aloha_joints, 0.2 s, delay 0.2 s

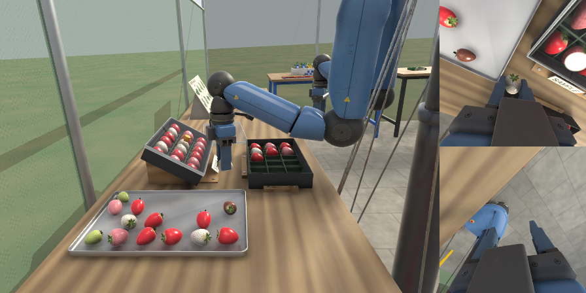R joints 36 -9 123 0 -114 -37, 308 -383 91, 0 0 -100, 1 -100 0, 71. L joints 12 -4 118 -1 -114 36, 389 282 88, 0 1 -100, 74 -67 0, 32. Torso joints 767. Base. Camera -52 935 421, 54 -77 -34, -83 -55 -5
[0.205, -0.076, 2.065, -0.010, -1.984, 0.629, 0.34, 0.630, -0.160, 2.155, -0.005, -1.998, -0.637, 0.75, 0.767, 0.000, 0.000, 0.000]

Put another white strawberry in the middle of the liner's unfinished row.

[-0.188, -0.131, 2.114, 0.002, -1.987, 0.871, 0.32, 0.630, -0.160, 2.155, -0.004, -1.998, -0.637, 0.75, 0.767, 0.000, 0.000, 0.000]
